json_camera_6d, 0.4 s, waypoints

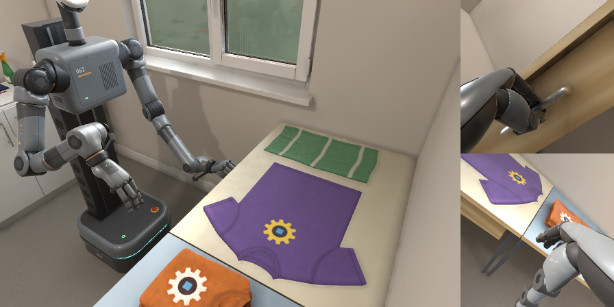R -338 138 970, 1 82 57, 84 30 -45, 96, tips 17 -13 122, 29 106 123, 6 107 125, -18 107 121. L 28 118 1347, 76 63 -16, -36 61 71, 0, tips 16 -39 122, 24 -48 123, 6 -46 121, -13 -48 120. Base. Camera 911, -2 -82 -57
{"right": {"position": [-0.338, 0.138, 0.970], "rotation": [0.543, -0.485, 0.685, 0.840, 0.300, -0.453], "gripper": 0.096, "thumb": [0.017, -0.013, 0.122], "index": [0.029, 0.106, 0.123], "middle": [0.006, 0.107, 0.125], "ring": [-0.018, 0.107, 0.121]}, "left": {"position": [0.028, 0.118, 1.347], "rotation": [-0.542, 0.486, -0.686, -0.357, 0.606, 0.711], "gripper": 0.000, "thumb": [0.016, -0.039, 0.122], "index": [0.024, -0.048, 0.123], "middle": [0.006, -0.046, 0.121], "ring": [-0.013, -0.048, 0.120]}, "base": [0.000, 0.000, 0.000]}

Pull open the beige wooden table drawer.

{"right": {"position": [-0.340, 0.137, 0.970], "rotation": [0.543, -0.486, 0.685, 0.840, 0.298, -0.454], "gripper": 0.096, "thumb": [0.017, -0.013, 0.122], "index": [0.029, 0.106, 0.124], "middle": [0.006, 0.107, 0.125], "ring": [-0.018, 0.107, 0.121]}, "left": {"position": [0.010, 0.109, 1.354], "rotation": [-0.541, 0.487, -0.686, -0.356, 0.606, 0.711], "gripper": 0.000, "thumb": [0.022, -0.072, 0.104], "index": [0.022, -0.030, 0.114], "middle": [0.006, -0.042, 0.119], "ring": [-0.013, -0.044, 0.118]}, "base": [0.000, 0.000, 0.000]}
